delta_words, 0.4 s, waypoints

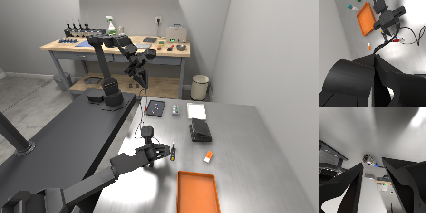R -9 607 430, 29 68 68, -95 30 10, 33. L -58 319 529, 46 74 -50, -45 67 59, 0. Camera 1478, -1 63 78, 100 1 0

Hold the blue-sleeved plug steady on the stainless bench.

R down 1 tipaway 0 close 15 L right 0 tipaway 0
